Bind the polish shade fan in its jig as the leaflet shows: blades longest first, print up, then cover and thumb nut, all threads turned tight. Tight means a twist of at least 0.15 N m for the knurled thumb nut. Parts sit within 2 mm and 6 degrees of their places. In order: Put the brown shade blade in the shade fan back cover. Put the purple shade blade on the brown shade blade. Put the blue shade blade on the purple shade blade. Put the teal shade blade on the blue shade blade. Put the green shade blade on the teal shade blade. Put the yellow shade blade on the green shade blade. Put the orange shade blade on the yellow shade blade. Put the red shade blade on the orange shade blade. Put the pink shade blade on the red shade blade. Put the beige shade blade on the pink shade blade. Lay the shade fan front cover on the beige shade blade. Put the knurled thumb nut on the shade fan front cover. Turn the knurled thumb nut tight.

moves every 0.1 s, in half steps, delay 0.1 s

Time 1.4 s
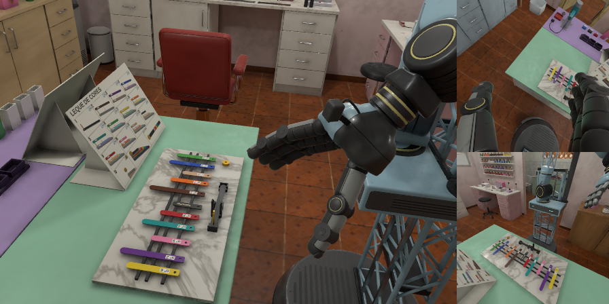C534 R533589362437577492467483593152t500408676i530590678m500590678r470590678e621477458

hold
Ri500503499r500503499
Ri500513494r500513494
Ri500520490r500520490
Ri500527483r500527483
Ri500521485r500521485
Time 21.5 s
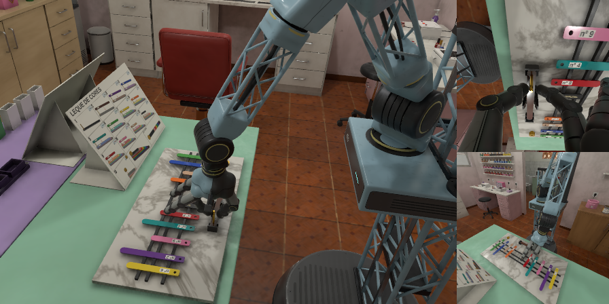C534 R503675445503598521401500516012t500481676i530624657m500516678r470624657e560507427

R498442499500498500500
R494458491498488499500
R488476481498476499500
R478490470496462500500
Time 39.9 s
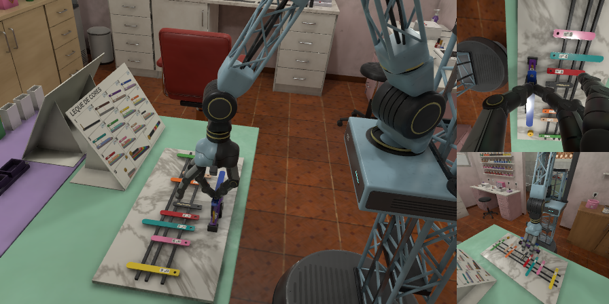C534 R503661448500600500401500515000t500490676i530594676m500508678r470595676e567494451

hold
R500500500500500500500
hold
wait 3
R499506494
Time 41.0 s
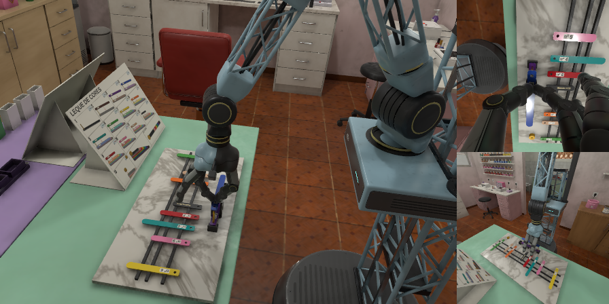C534 R503664446501600500401500516000t500490676i530594676m500508678r470595676e565496449

R499512497
R498510499
R499506497
R501508498
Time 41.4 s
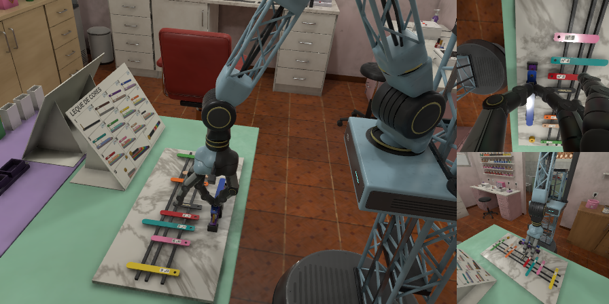C534 R503666446500600500401500515000t500490676i530594676m500508678r470595676e563497449

R500510500
R499516502
R500522500
R502530501
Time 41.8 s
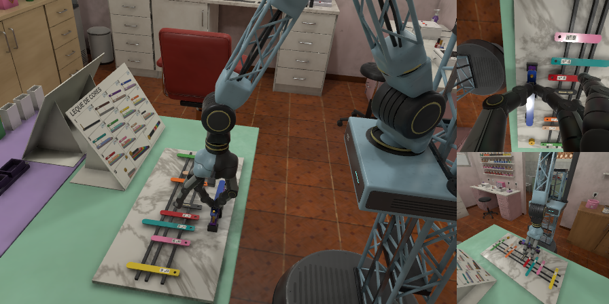C534 R503669446500600500401500515000t500490676i530594676m500508678r470595676e560499448

R500534500
R500532500
R500526500m500471484
R500514500t500512494i500508496m500479489r500507496
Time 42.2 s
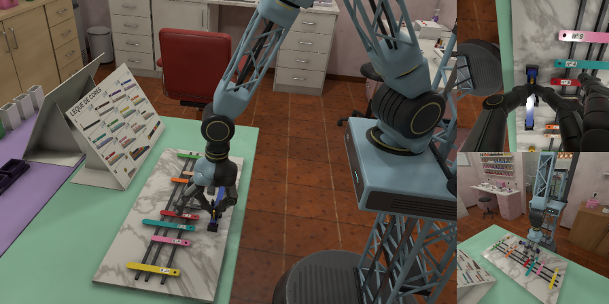C534 R503675446500600500401500515000t500490676i530594676m500508678r470595676e555502448

R500506500t500501498i500517491m500495496r500517491
Rt500493500i500523487m500507500r500522486
R502502501t500492500i500517489m500509500r500519486
Ri500513490r500514489
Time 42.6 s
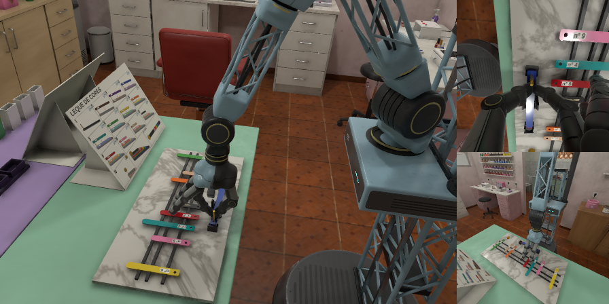C534 R503676446500600500401500515004t500486675i530618663m500513678r470616664e555503448

Rt500494501i500505496r500508494
Ri500508493r500504497
R500494500t500499500i500504496r500501499
R500484500i500502498
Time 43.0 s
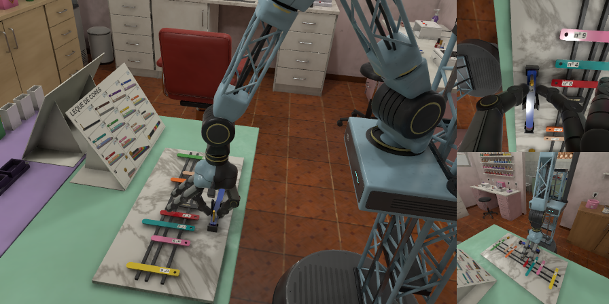C534 R503676446500600500401500515013t500481676i530624658m500517678r470624657e555502448

R500468500t500501500
R500450500
R498442499500498500500
R498448499500494500500
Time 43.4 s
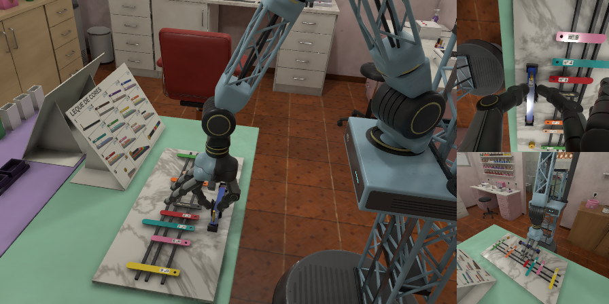C534 R503667446500600500401500515012t500481676i530624657m500517678r470624657e562497449

R492466497500486500500
R486484496500474500500
R479496492501458498500
R472500488501444498500
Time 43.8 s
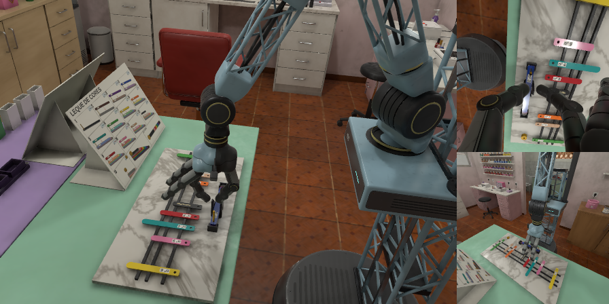C534 R501662445500600500400500497012t500481676i530624657m500517678r470624657e564496451

R467500484500434500500
R465500485500428500500
R463498484500424500500
R462498481500424500500
